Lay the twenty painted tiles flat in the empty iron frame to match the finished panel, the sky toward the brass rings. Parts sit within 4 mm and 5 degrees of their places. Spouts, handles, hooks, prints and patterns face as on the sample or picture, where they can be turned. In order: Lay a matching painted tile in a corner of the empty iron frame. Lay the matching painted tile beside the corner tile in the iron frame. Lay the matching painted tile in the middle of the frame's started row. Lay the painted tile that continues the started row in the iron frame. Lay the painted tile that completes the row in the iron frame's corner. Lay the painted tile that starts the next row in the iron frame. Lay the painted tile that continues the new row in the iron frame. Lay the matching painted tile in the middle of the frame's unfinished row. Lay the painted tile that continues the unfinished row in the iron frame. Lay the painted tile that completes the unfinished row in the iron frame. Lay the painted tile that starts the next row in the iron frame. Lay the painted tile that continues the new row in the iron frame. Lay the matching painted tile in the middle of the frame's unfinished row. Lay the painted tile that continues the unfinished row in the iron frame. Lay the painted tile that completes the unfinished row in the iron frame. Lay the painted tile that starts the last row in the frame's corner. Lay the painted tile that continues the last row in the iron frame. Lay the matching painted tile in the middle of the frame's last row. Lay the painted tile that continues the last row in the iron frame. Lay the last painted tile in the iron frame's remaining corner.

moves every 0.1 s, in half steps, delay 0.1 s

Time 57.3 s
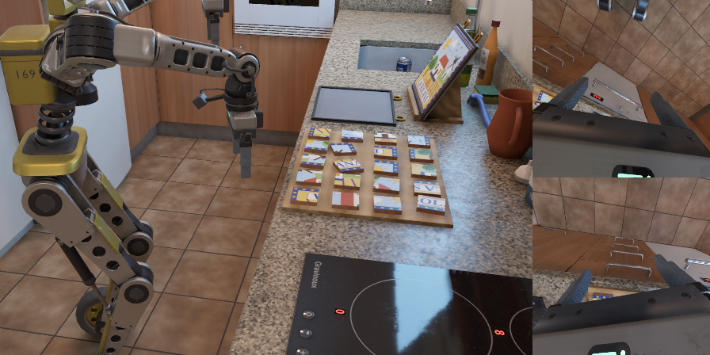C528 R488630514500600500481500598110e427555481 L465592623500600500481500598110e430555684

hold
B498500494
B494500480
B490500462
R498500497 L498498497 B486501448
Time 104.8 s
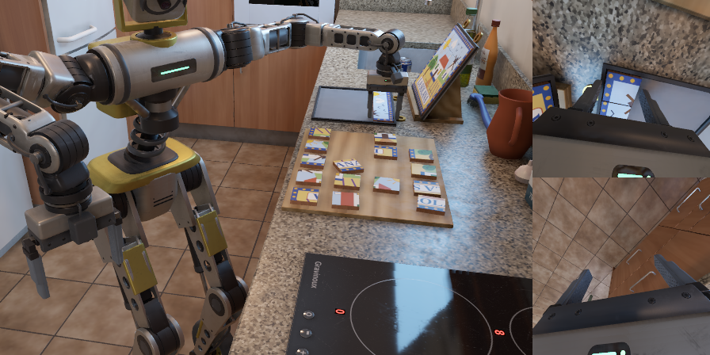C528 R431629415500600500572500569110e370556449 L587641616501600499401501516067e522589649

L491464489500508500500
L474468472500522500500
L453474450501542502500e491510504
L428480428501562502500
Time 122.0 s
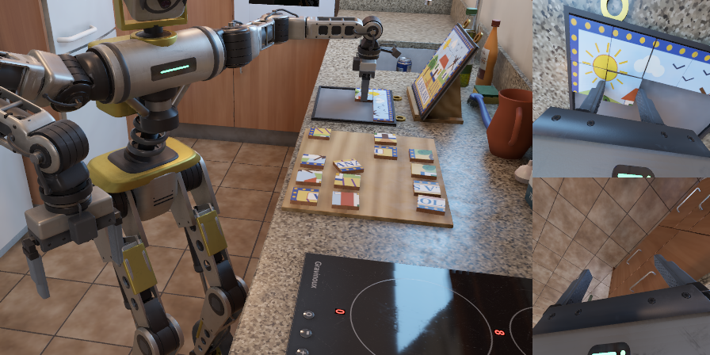C528 R431629415500600500572500569110e370556448 L580641660500600508484507402055e507587657

hold
hold
hold
L499490498e500504500
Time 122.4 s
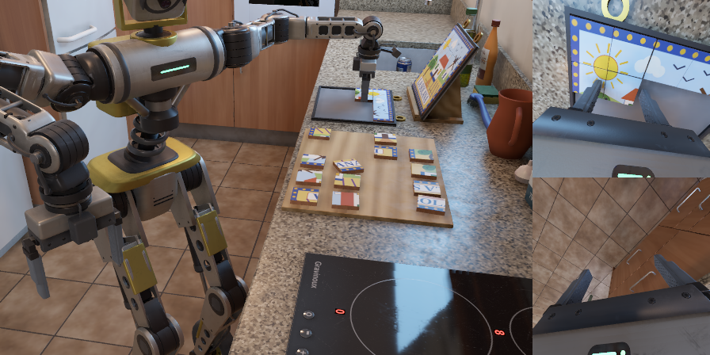C528 R431629415500600500572500569110e370556448 L580641661500600507484507402067e508587657

L499474498e500502500
L498466487500506500500e496500501
L494468466500518500500
L486476435500536500500
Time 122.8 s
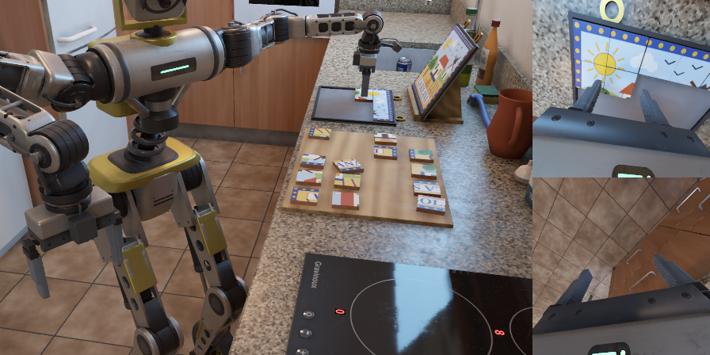C528 R431629415500600500572500569110e370556448 L580636658501600507480508402067e507588657

L480482405498552501500
L476488387498560501500e494506502
L474494378498564501500e508506497
Re503496501 L476498377497566502500e516502495
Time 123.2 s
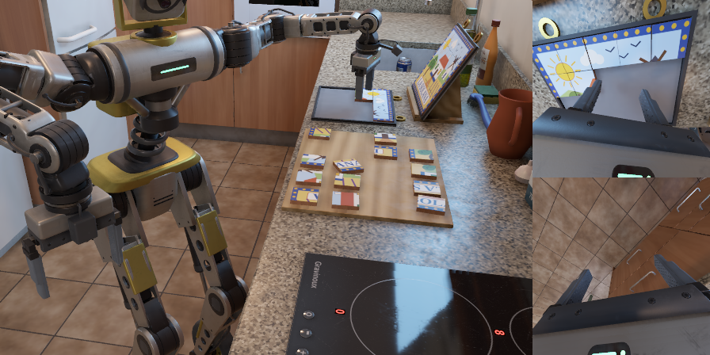C528 R431629415500600500572500569110e370556448 L575632637504600506443507418067e506588658

L473500376497568502500e528498488
L475502375497568502500e534494487
L473502376498566501500e544494480
L473500376498566501500e557496470
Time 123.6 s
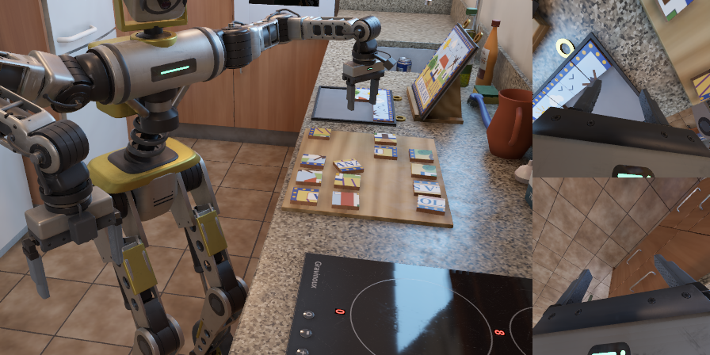C528 R431630415500600500572500569110e370556449 L569632609505600503410506457067e511587655

L474500378499566503500e567494460
L474500378499566503500
L473500376499566503500
L473500376498566501500
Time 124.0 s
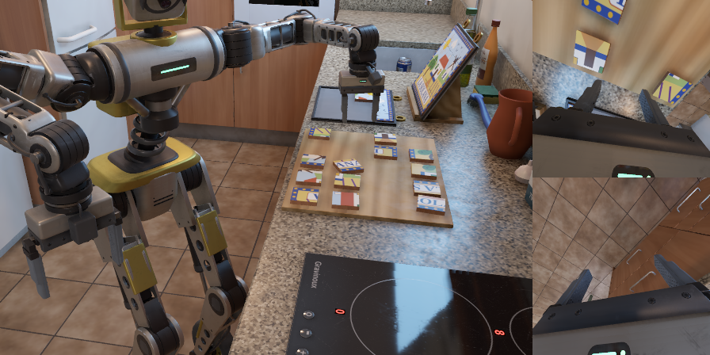C528 R431629415500600500572500569110e370555448 L563632582504600501400504507067e525585647

L472500377499566503500
L473500379499566503500
L474500378499566503500
L474500378499566503500e556486393
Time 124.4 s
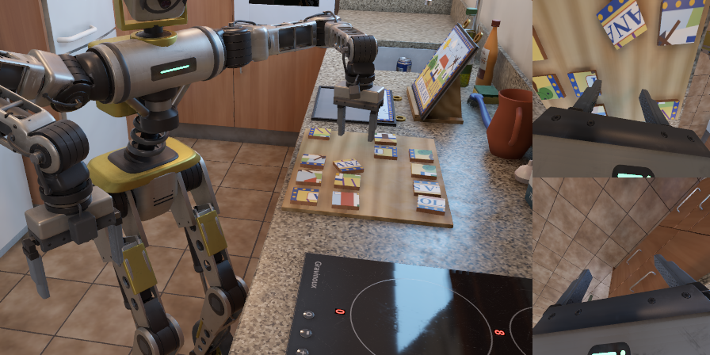C528 R431629415500600500572500569110e370555448 L557632555502600499417502555067e542583629

L473502379498566501500
L473504379500564500500
L473508379500564500500
L473510379500566500500
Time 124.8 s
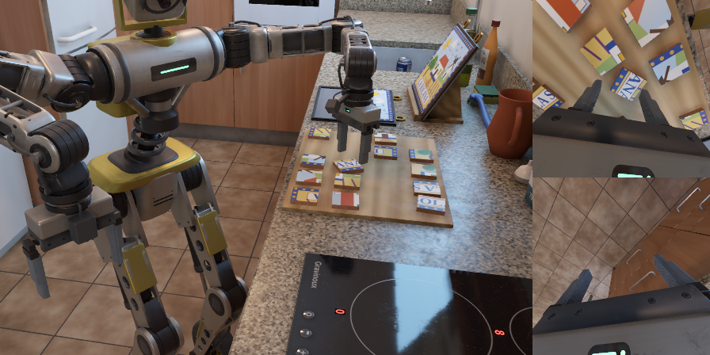C528 R431629415500600500572500569110e370555448 L550633528501600499454501589067e553580604

L474510381500566500500
L477510388500560500500
L480510405500550500500e487498408
L486508435500536500500
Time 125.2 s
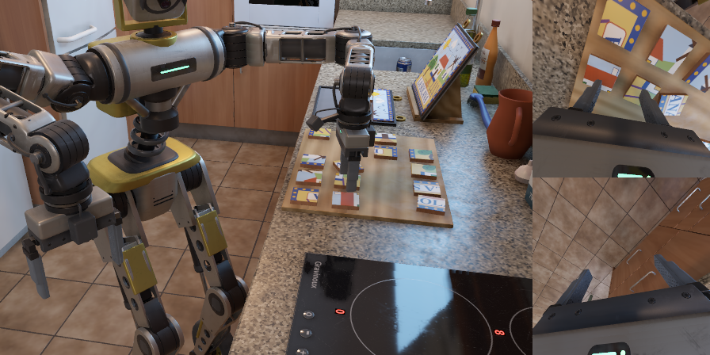C528 R431629415500600500572500569110e370555448 L545635502500600500500500600067e554581577

L493506464500520500500
L498504487500508500500
hold
L502500499497500499500
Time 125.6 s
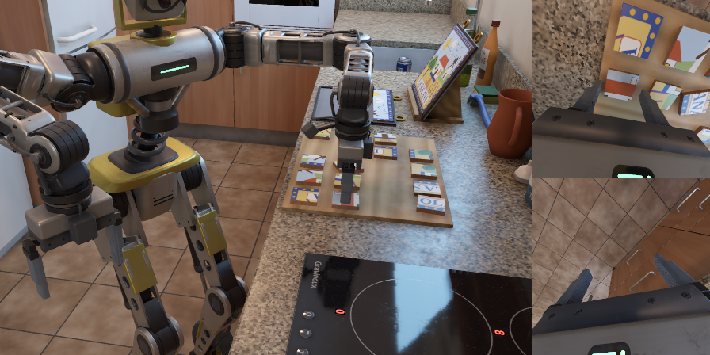C528 R431630415500600500572500569110e370555448 L543636495500600501514499599067e552581566

hold
L500500500500500500500
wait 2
L500510500
L502518499
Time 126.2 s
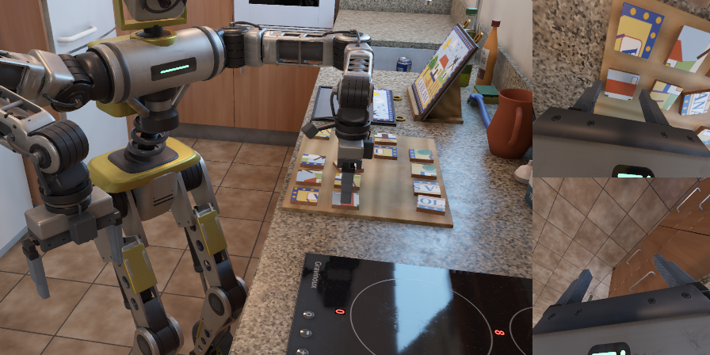C528 R431629415500600500572500569110e370555448 L543636495500600500514500599067e552581567

L502520499
L500514500
L500508500
hold
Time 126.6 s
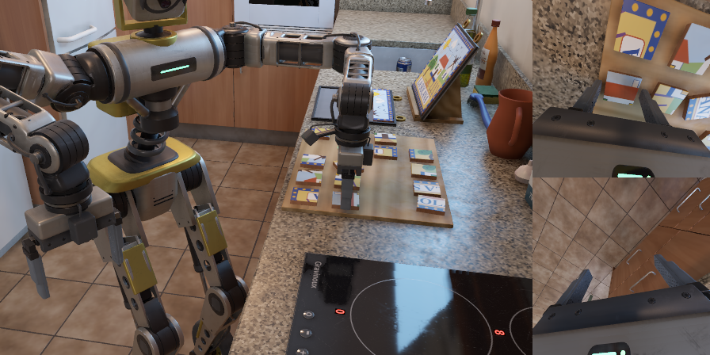C528 R431629415500600500572500569110e370555448 L543640495500600500514500599067e552583567

hold
hold
L500498500500500500481
hold
L500500500
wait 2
